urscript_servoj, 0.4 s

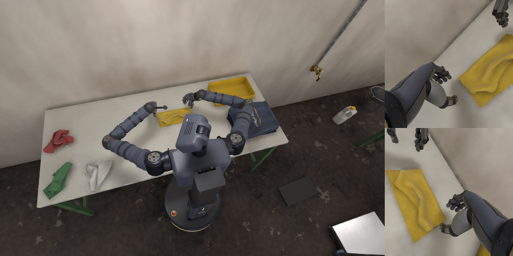R joints 79 41 -85 103 62 -58 34, 571 -98 912, -1 0 -100, 84 54 -1, 47, tips 15 16 124, 21 78 126, 4 78 126, -12 79 122, -28 81 109. L joints 71 48 -74 111 50 -73 53, 560 163 921, -1 1 -100, -98 19 1, 48, tips 15 -16 124, 21 -78 125, 4 -79 125, -13 -79 122, -28 -81 110. Torso joints 661. Base. Camera -318 183 2170, 47 -18 -87, -27 -96 5
servoj([1.3773, 0.7241, -1.4815, 1.7976, 1.0845, -1.0133, 0.5959]) # right
rq_move(129) # right
set_thumb([0.015, 0.016, 0.124]) # right
set_index([0.021, 0.078, 0.126]) # right
set_middle([0.004, 0.078, 0.126]) # right
set_ring([-0.012, 0.079, 0.122]) # right
set_little([-0.028, 0.081, 0.109]) # right
servoj([1.2368, 0.8348, -1.2922, 1.9384, 0.8767, -1.2726, 0.9202]) # left
rq_move(129) # left
set_thumb([0.015, -0.016, 0.124]) # left
set_index([0.021, -0.078, 0.125]) # left
set_middle([0.004, -0.079, 0.125]) # left
set_ring([-0.013, -0.079, 0.122]) # left
set_little([-0.028, -0.081, 0.110]) # left
set_torso([0.661])
set_base([0.000, 0.000, 0.0000])

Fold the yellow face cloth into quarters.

servoj([1.3276, 0.6302, -1.4943, 1.7403, 0.8843, -1.1078, 0.8963]) # right
rq_move(135) # right
set_middle([0.004, 0.077, 0.126]) # right
set_ring([-0.012, 0.078, 0.122]) # right
set_little([-0.027, 0.080, 0.109]) # right
servoj([1.1984, 0.7108, -1.3218, 1.7979, 0.8147, -1.2262, 0.9144]) # left
rq_move(133) # left
set_thumb([0.015, -0.015, 0.124]) # left
set_middle([0.004, -0.078, 0.125]) # left
set_ring([-0.013, -0.078, 0.122]) # left
set_little([-0.028, -0.080, 0.110]) # left
set_base([0.000, 0.000, 0.0002])
